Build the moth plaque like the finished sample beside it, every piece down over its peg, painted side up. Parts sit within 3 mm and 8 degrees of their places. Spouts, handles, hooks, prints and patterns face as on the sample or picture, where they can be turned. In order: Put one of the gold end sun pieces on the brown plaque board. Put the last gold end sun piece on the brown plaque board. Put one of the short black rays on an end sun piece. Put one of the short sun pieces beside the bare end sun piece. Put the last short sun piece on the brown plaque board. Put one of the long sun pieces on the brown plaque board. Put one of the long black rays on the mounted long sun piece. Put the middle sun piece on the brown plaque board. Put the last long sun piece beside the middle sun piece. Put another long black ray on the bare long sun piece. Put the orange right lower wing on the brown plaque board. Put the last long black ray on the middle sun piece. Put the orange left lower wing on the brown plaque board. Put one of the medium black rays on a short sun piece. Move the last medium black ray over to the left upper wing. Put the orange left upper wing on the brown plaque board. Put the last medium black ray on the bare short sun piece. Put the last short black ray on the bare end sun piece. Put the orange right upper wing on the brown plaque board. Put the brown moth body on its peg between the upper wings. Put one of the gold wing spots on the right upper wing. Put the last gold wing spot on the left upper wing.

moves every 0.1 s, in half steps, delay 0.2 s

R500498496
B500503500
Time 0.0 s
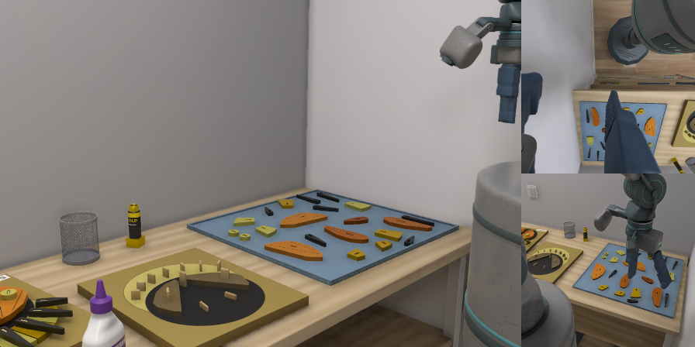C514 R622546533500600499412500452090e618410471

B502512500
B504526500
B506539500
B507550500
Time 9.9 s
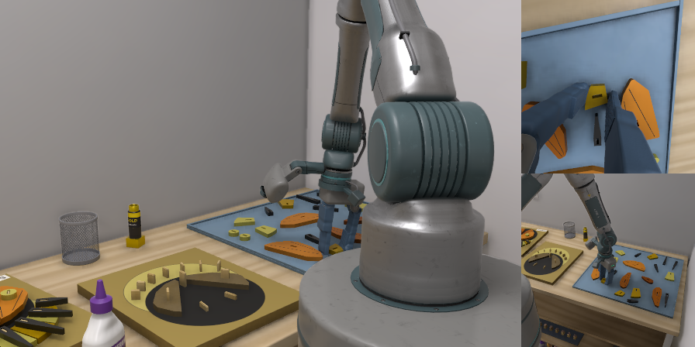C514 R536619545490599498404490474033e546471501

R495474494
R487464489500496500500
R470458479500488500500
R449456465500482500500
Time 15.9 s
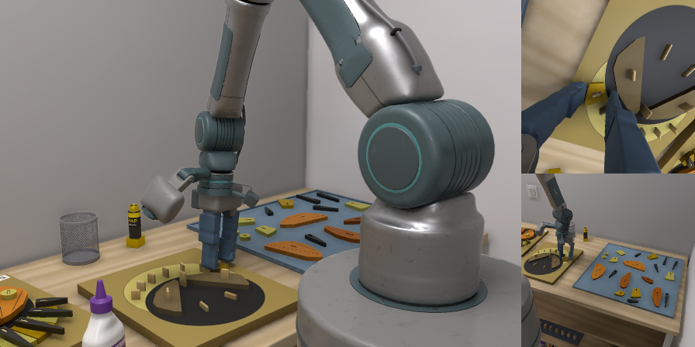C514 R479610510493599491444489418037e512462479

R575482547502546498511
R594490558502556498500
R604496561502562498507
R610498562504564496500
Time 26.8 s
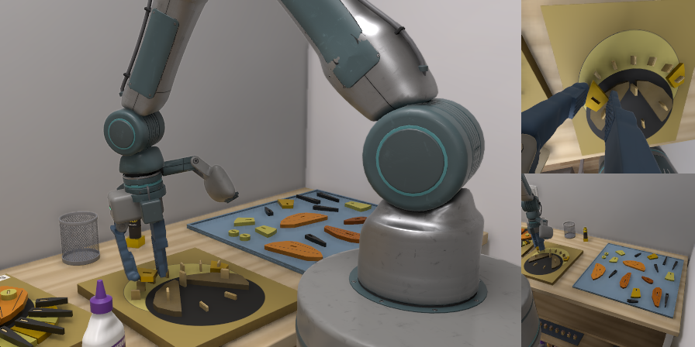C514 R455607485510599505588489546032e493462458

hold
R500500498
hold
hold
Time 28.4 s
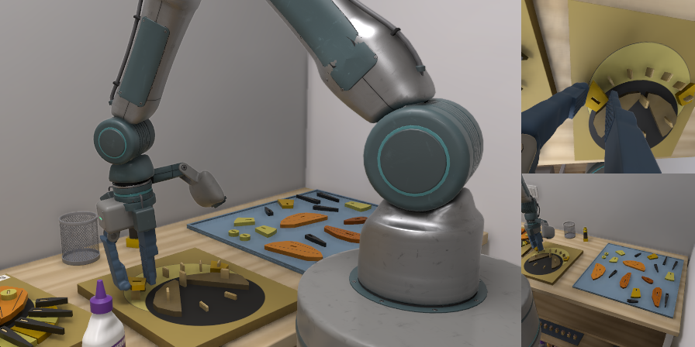C514 R453609484509599505584489554032e491464458

R500502500
hold
R504502500
hold
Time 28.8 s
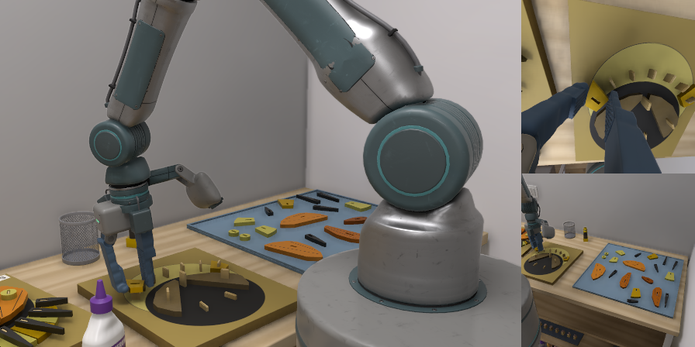C514 R452610484511599504584489554032e490465458

R504502500
R502504500
R504508500
R504510500
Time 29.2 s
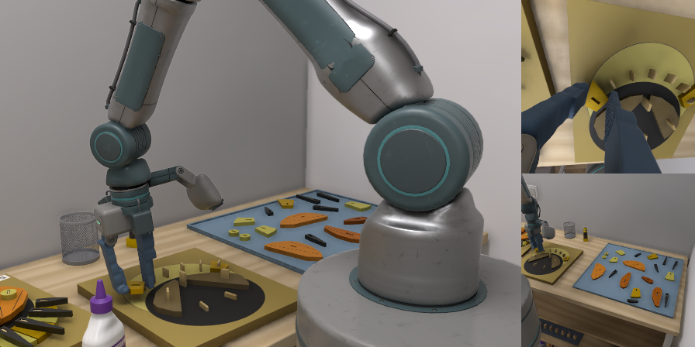C514 R452611484510599504584489554032e490465458

R504508500
R504508500
R504508500
R504508500
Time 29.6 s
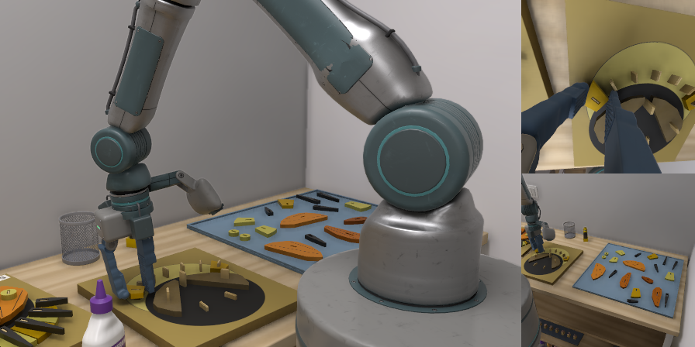C514 R452613484510599504584489554032e489467459

R504506500
hold
hold
hold
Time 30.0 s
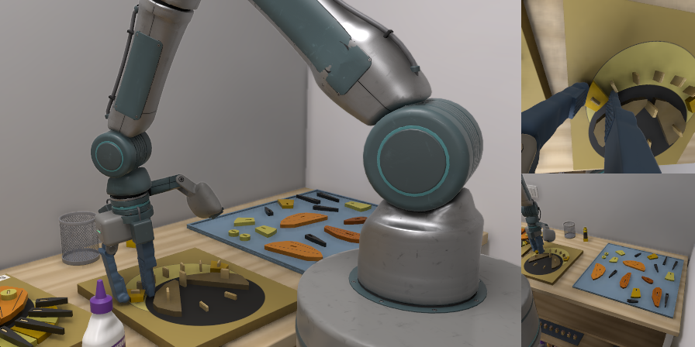C514 R452615484510599504584489554032e488468460

R504498500502500500510
R504498500502500500504
hold
hold
hold
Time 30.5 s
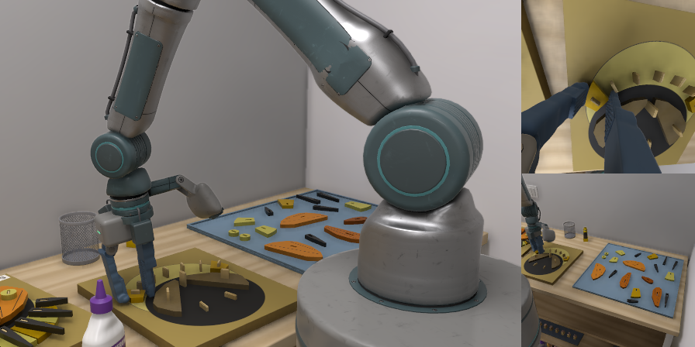C514 R453615484510599505584488554037e488468459

hold
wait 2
R504492498
R504486500
R504476500
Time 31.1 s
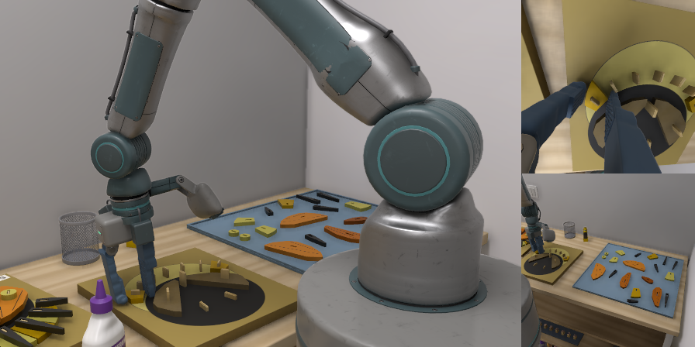C514 R453615484511599505583488554037e488467459

R504470502
R512464503500504500500
R525462508500512500500
R550464521500526500500
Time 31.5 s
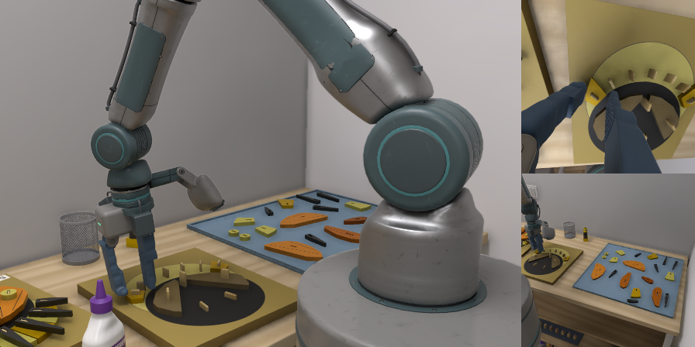C514 R453610485511599505584488553037e491464458

R578470535500538500503
R605482547500552500500
R621490551500560498500
R630496554500566498500
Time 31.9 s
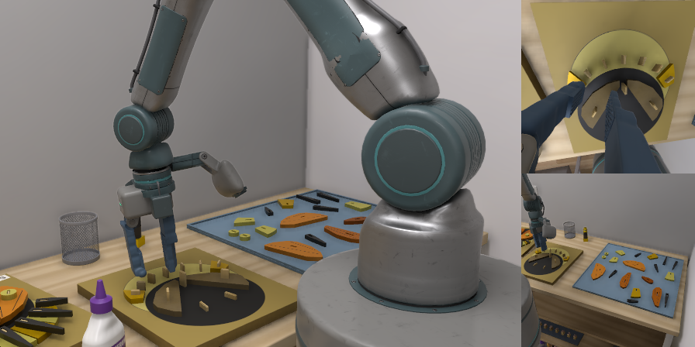C514 R470604492511599502596489526040e501458461

R628496554500566498505
R626498555500566496500
R624498555502566496500
R622498555502568496500
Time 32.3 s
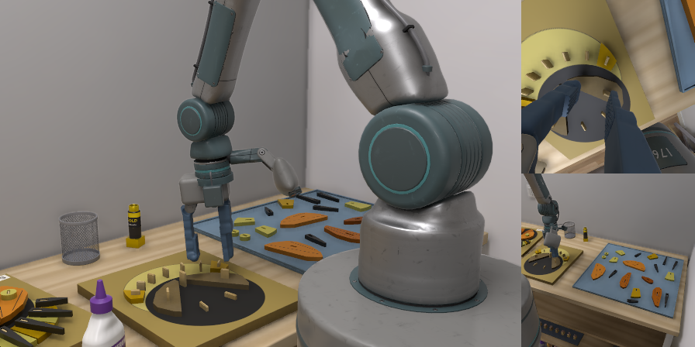C514 R492604501512599496598488487045e514455470

R622498555500566496505
R618498555500566498500
R616498558500566498504
R614498556500566496500
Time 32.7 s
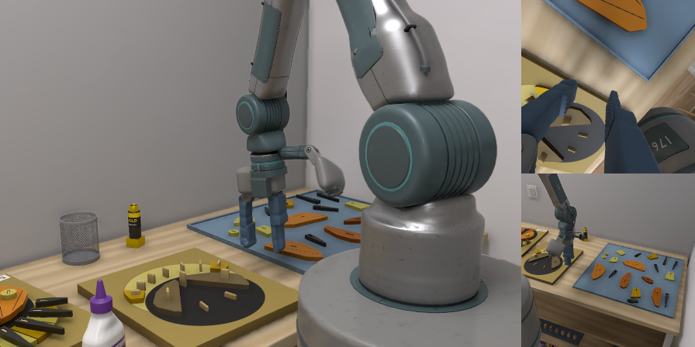C514 R515604512510599491582487444050e528455479

R612498558500566496500
R608498560500566496500
R606498562500568498500
R604500563500566498500
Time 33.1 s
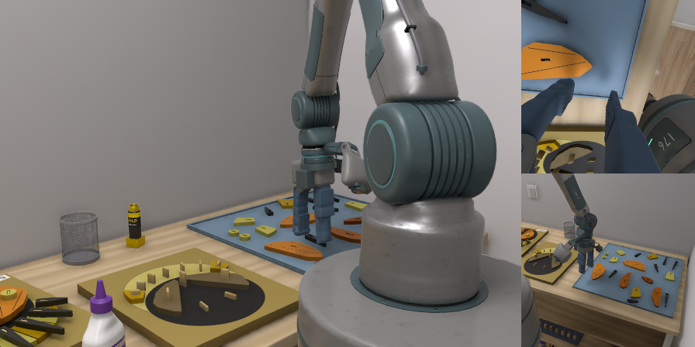C514 R537603524506599486548485414054e542457486

R604500565500566498500
R603506567500566496500
R601512569500566496500
R597522569500564498500
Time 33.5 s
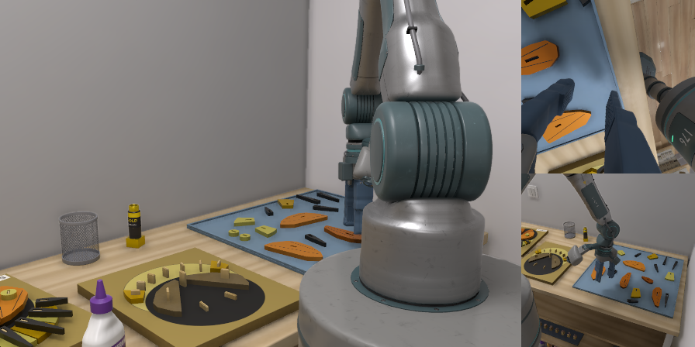C514 R560605538499599483498483401054e556462493

R593528568500562500500
R580532559500552500500
R561530547502540498500
R535522529502526498500
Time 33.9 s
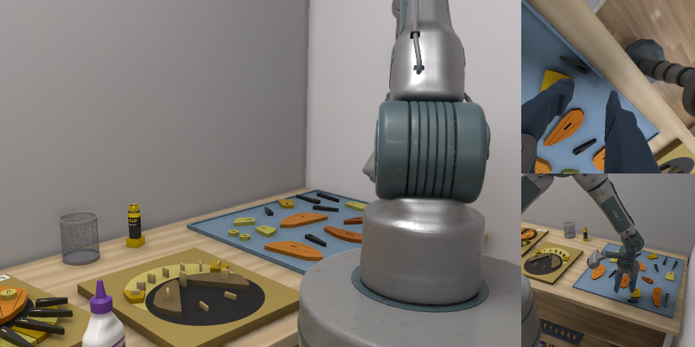C514 R576610550493598484463482409054e569472502

R517512514502514498500
R506506503
hold
hold
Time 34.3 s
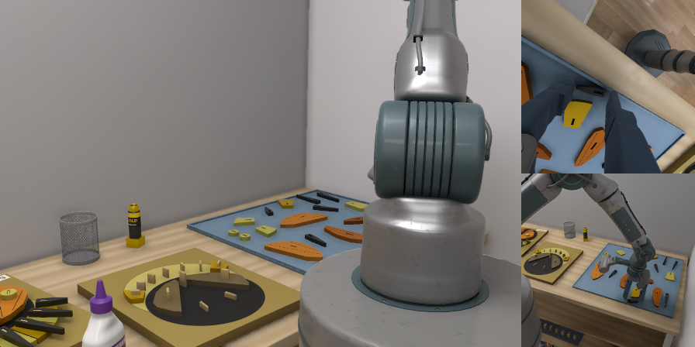C514 R581614555492599485452483414054e572477505

R498496498
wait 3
R496496496
hold
hold
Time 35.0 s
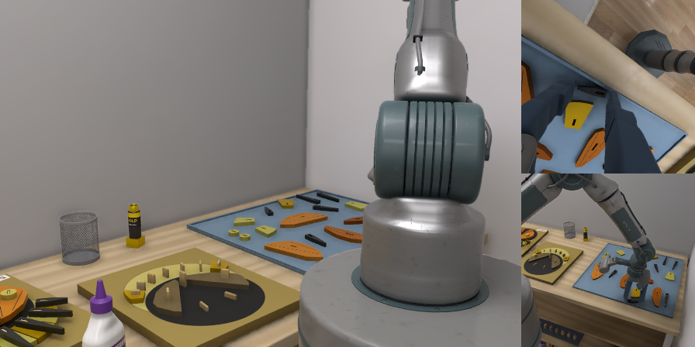C514 R581614555492599485452483414054e572477505

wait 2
R502500498
R504504498
R504512498
R502516498
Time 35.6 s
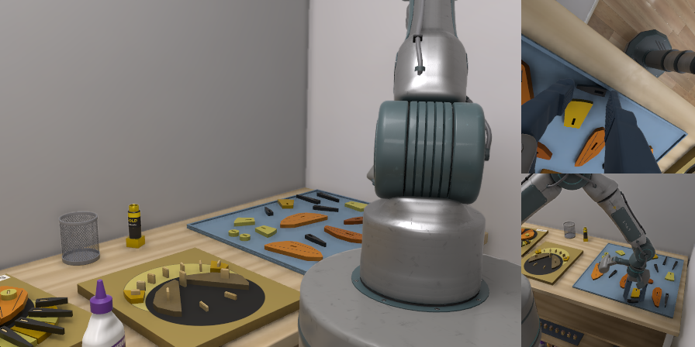C514 R581614555492599485452483414054e572477505

R500514496
R500508498
hold
R500498498502500502488
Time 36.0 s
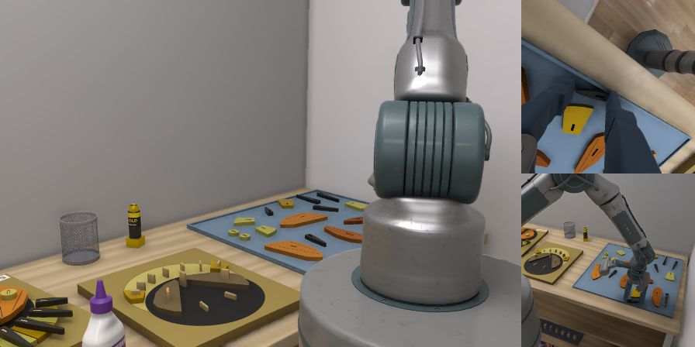C514 R582617555492599485452483414054e572479506

hold
hold
hold
hold
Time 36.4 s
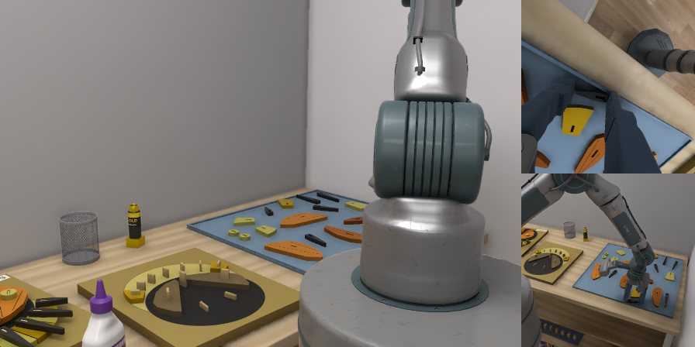C514 R582617555491599486452483414049e573479506

R498498498500500498491
hold
hold
hold
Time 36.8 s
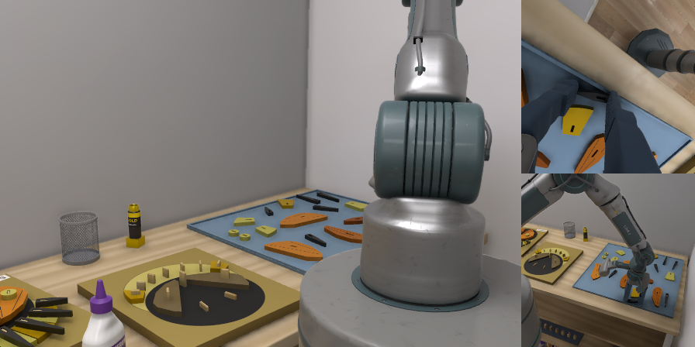C514 R581617555492599486452484414048e572479506

R500496496
R498490496
R491482493
R477472488500498500500
R458466478500496500500
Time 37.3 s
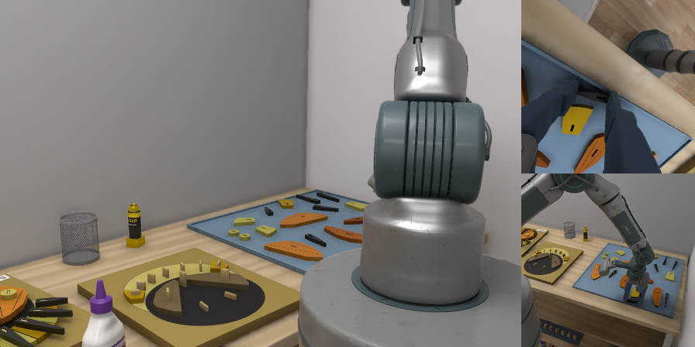C514 R581616555492599486452484414048e572478505

R435460468500492500500
R416458460500490502500
R403460455498488502500
R399468451498488502500
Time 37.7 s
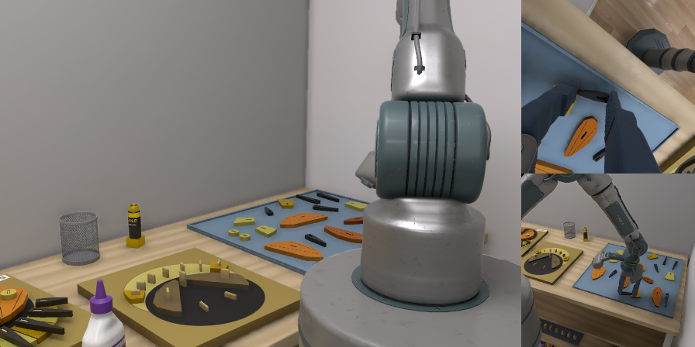C514 R569609549493599486456484412048e565470500

R397478451498488500500
R397486451500488502500
R397492451500488502500
R397496451500488502500
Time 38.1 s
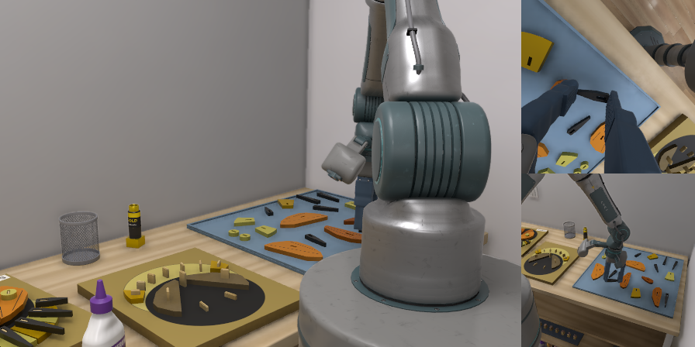C514 R549604540494599485463484408048e553463494

R397498451498488502500
R397498451498488502500
R397498451498488502500
R397498451500488502500
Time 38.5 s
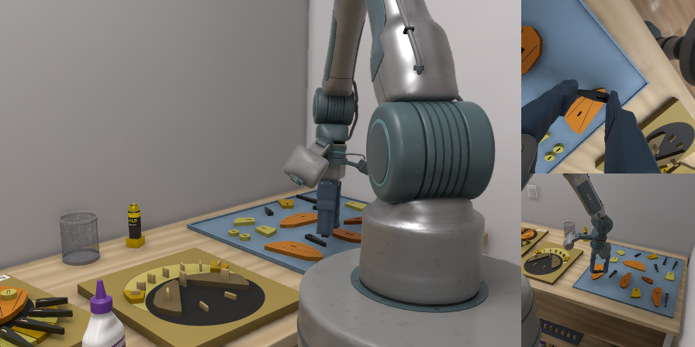C514 R529604531495599484471483406048e541460490

R397498453500488502500
R397496453500488502500
R397496453498488502500
R399498453498490502500
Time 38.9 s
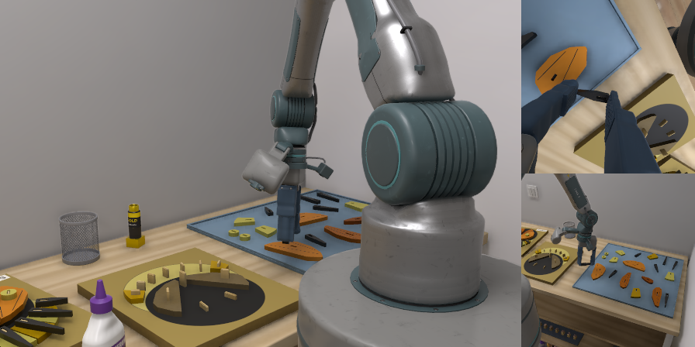C514 R509604522497599484479483404048e529459486

R401500453498490502500
R410504458500490502500
R424510465500490502500
R447514475
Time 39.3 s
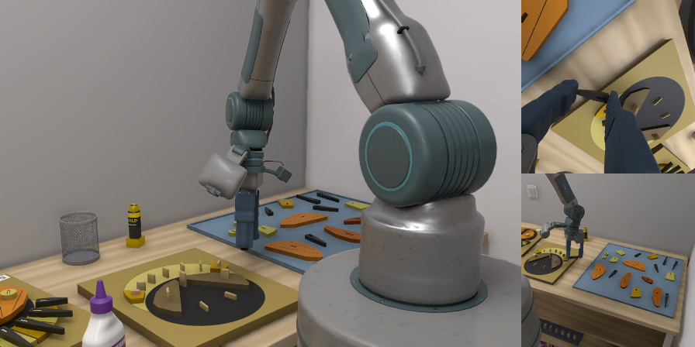C514 R488605512498599483487483402048e518460481

R471514487498496502500
R487508495
hold
hold
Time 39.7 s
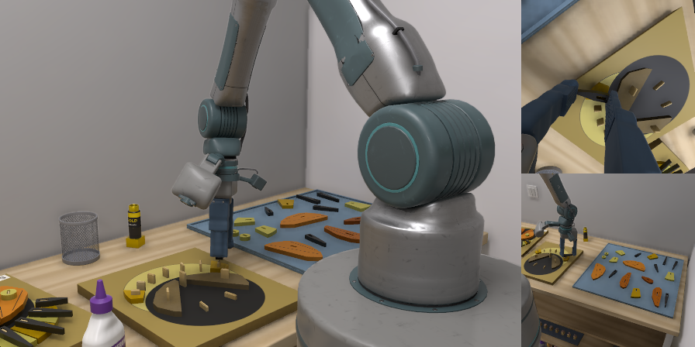C514 R482607510498598482490482402048e513463481

R502498498
hold
hold
R502500498
R502504498
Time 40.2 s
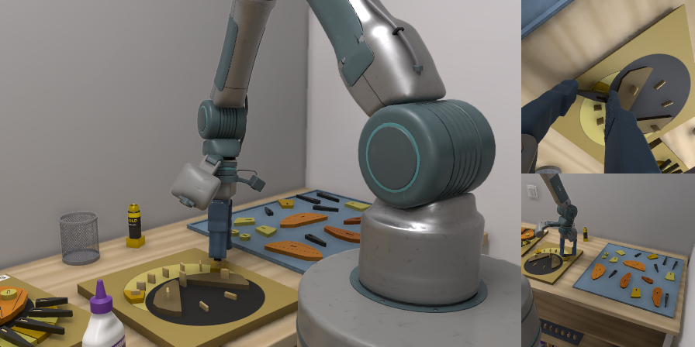C514 R482608510498598483490482402048e513463481

R502504498
R502504500
hold
R502502498
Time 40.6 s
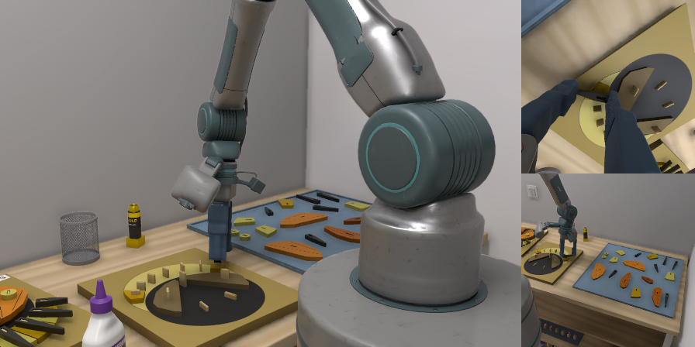C514 R482609510498598482490482402048e512463481

R502502498
hold
R502502500
R502504498
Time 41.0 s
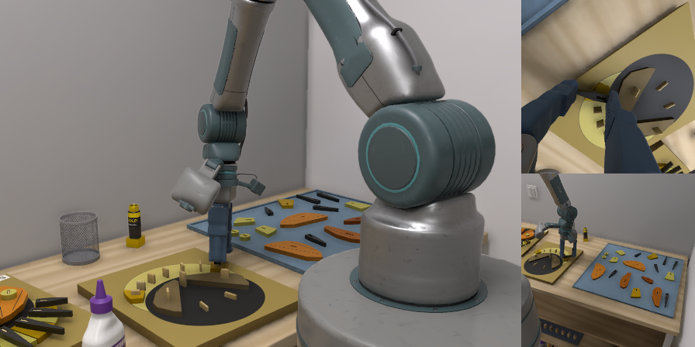C514 R482609510498598483490482402048e512464482

R502506498
R502504498
hold
hold
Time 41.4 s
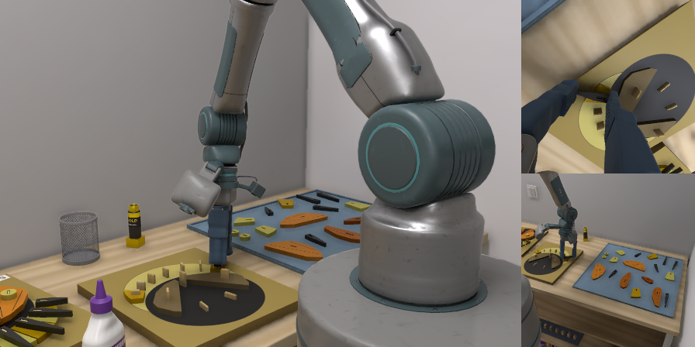C514 R482611510498598483490482402048e511464482

hold
R502498498500500500510
R502498498500500500504
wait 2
R502498500
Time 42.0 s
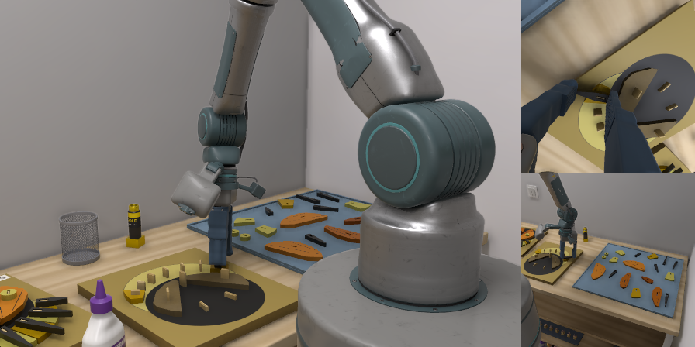C514 R482611509498598482490482402053e511465482

hold
hold
hold
hold
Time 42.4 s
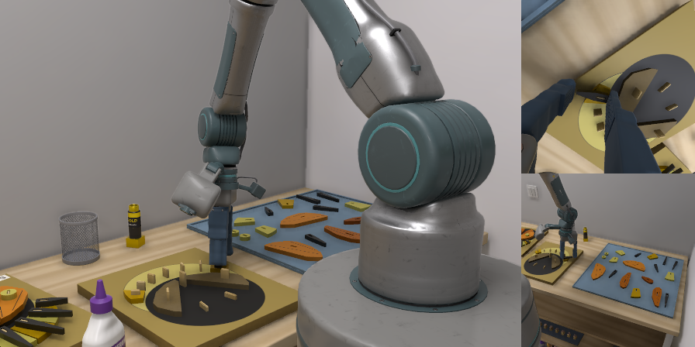C514 R482611510498598482490482402052e511465482

R500494500
R500488502500504500504
R501480516502514500500
R503474534502530500500
R504474564502552500500
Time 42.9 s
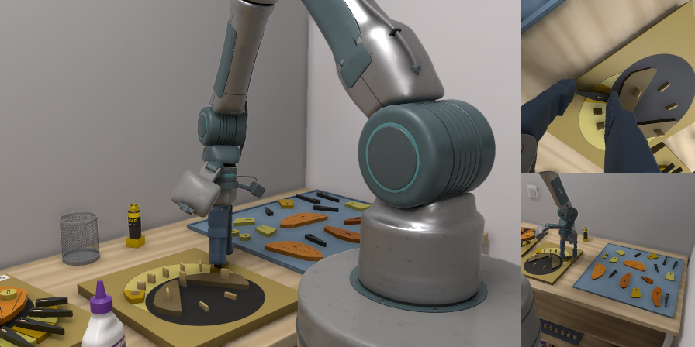C514 R482609511497598483486483402054e512464482

R504478590502570500500
R510488610504584498500
R515494619504590498500
R521496623504592498500
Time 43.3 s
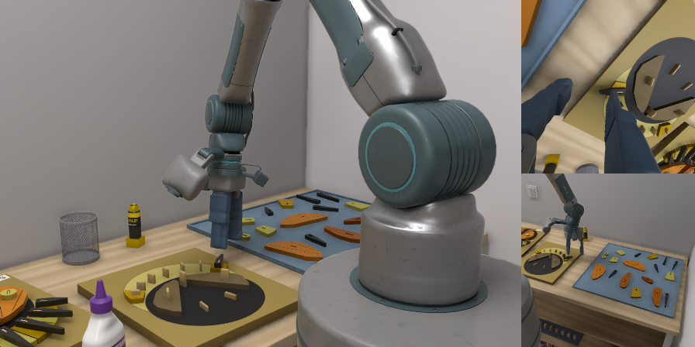C514 R482605527492599487446484418056e517465486

R528498624504594498497
R534504623504594496500
R536510623504594496500
R539520617504592496500
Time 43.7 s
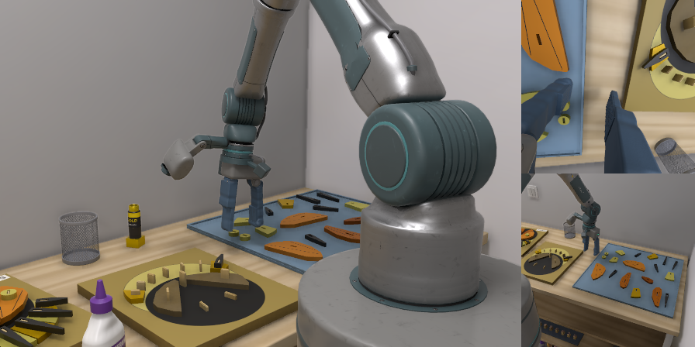C514 R486605549488599494409487460056e521472496

R540526609504588496500
R539530591502574496500
R531528569502558496500
R518522541502536498500
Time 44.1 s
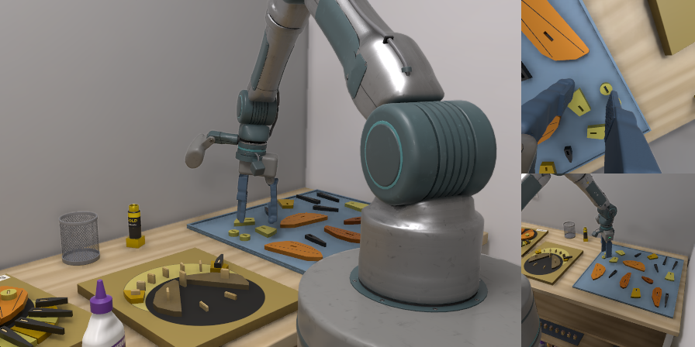C514 R494610572491600501403491521053e524482506

R508514519504520500500
R502506504
R502500500502502500500
hold
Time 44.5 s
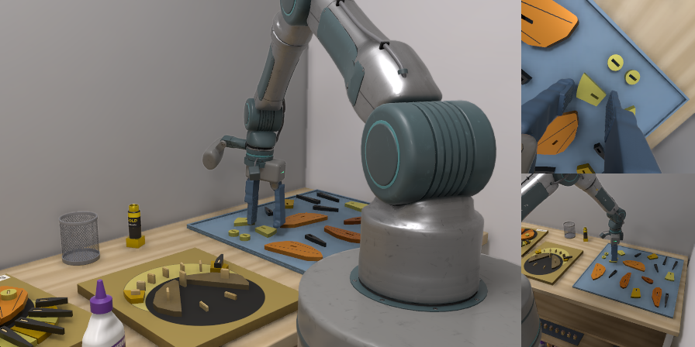C514 R497615580492600503410492543053e525487509

hold
hold
R500500498
R500502498
R502508498
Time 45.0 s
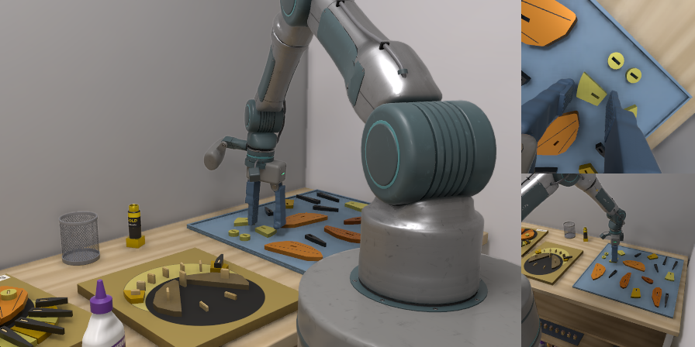C514 R498615580492600504410492543053e525487509

R502514498
R500516498
R500512498
R500506498
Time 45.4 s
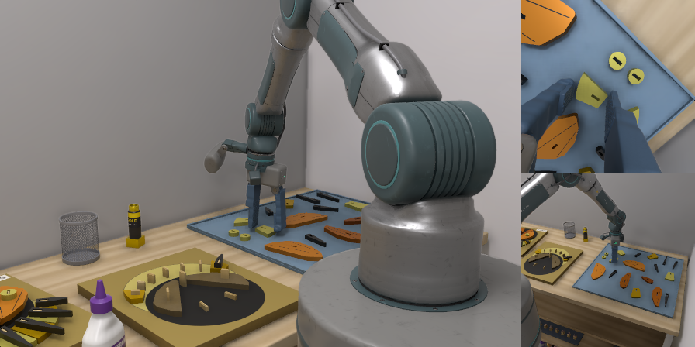C514 R498618580492600504410492543053e525489510

hold
R500498498502498500487
hold
hold
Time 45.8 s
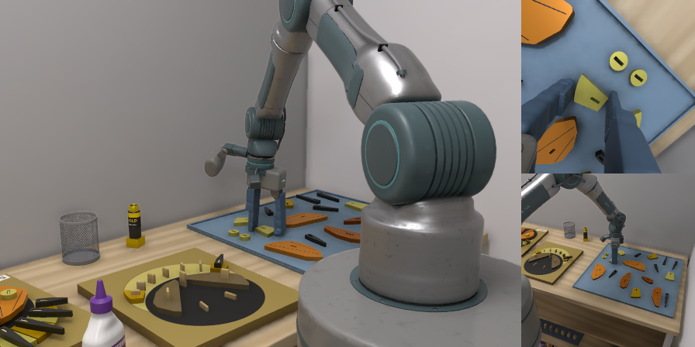C514 R498619580492600504410492543053e525490511

hold
hold
hold
hold
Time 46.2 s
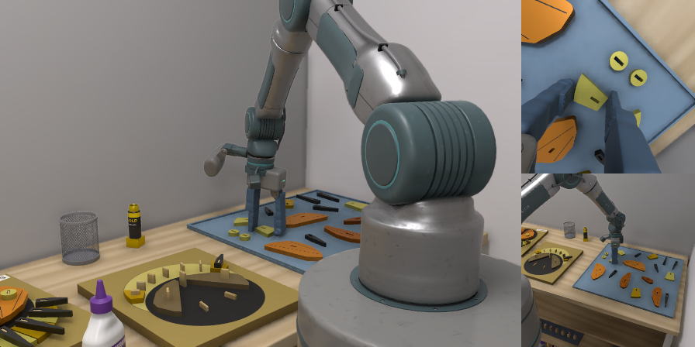C514 R498619580492600504410491542049e525489511

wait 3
R497492494500498500500
R493486489500490500500
R483476471500474500500
R475468452500454498500
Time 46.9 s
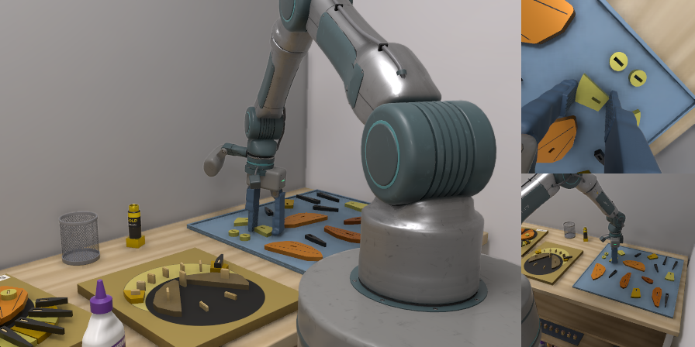C514 R497618580492600504409491540048e524489510

R463460431500434498500
R454456416500418500500
R451456406498410500500
R453460402498406500500
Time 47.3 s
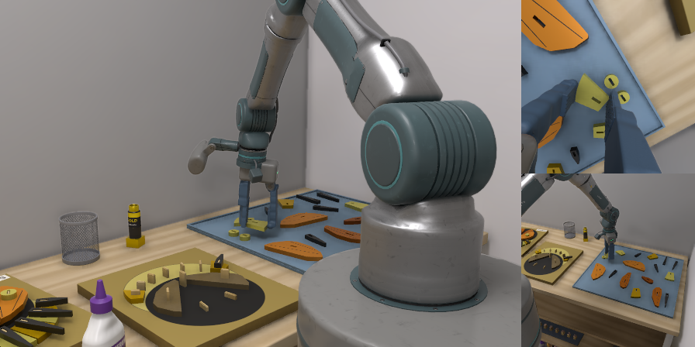C514 R489610566492600501401492491048e522480503

R457468402498404498500
R459478403498404500500
R461488405498404500500
R463494407498404500500
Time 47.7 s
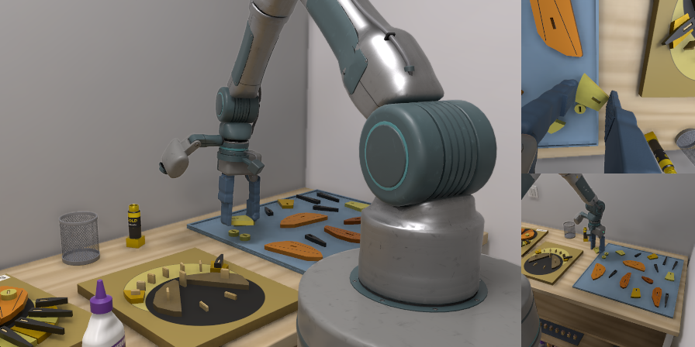C514 R482605549493600496422492438048e517471493

R468498411498402498500
R468498413498404498500
R470498414498404500500
R470498416498404500500
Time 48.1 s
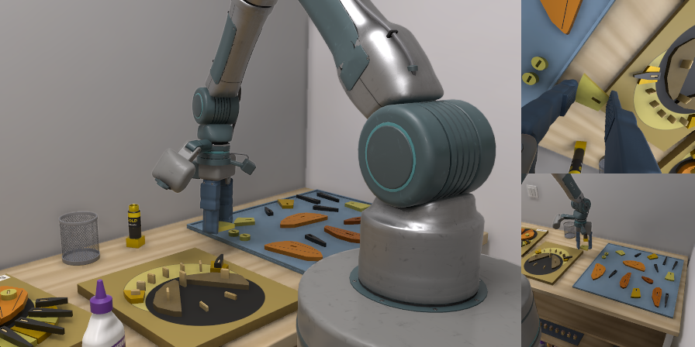C514 R474604529498600492486492401048e511467485

R471498422500404500500
R471498424500404500500
R471498428500404500500
R469498431498404500500
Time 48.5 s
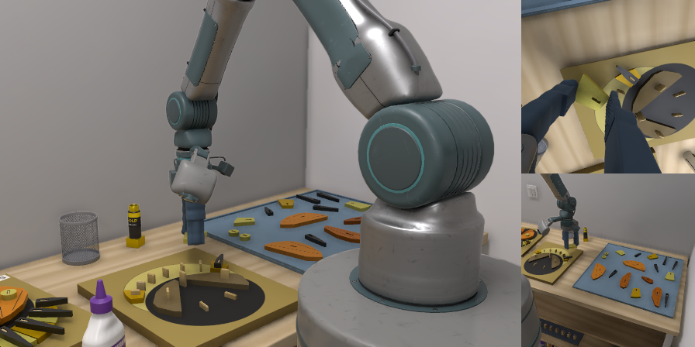C514 R468604514504600492551492414048e506464477

R468498435498404498500
R466498435500406498500
R466502439500408500500
R465508443500412500500
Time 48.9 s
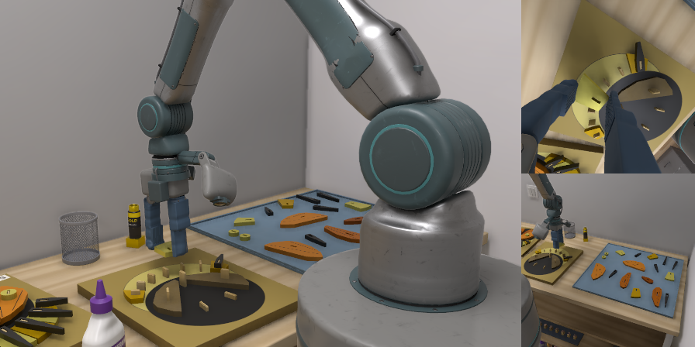C514 R462604502508600495589490456048e500463469

R468514453500424500500
R474518462500440500500
R486516477498462502500
R493512489498482502500
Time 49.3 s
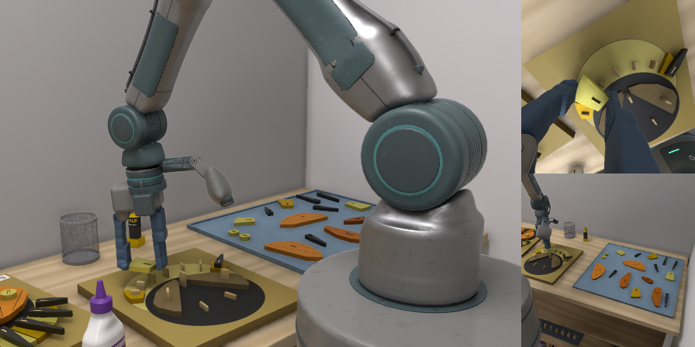C514 R455607493510599500599490509048e494464463

R500506496500494502500
hold
hold
R502496500
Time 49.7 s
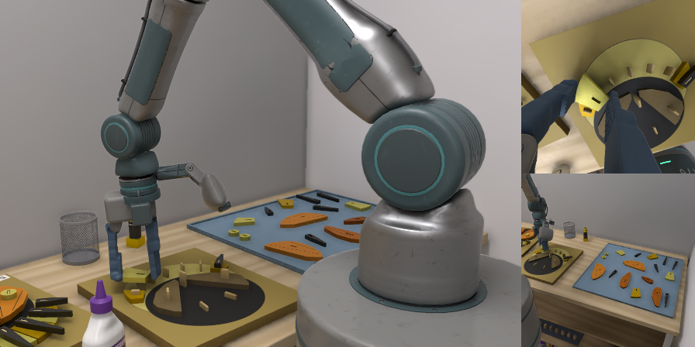C514 R454609491509600501598491518048e492465463

hold
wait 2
R506498501
hold
hold
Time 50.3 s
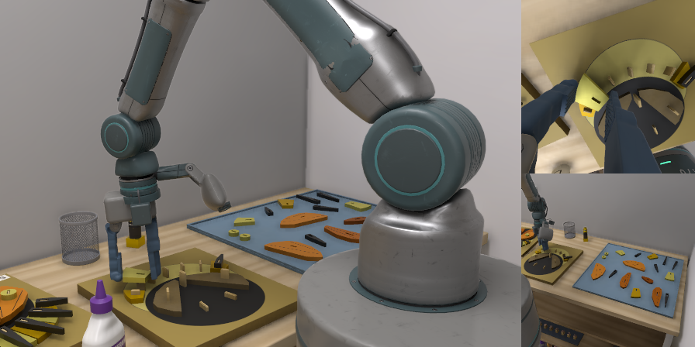C514 R454609491509600501598491517048e492465463

hold
hold
R502498498
R500500496
R500502496
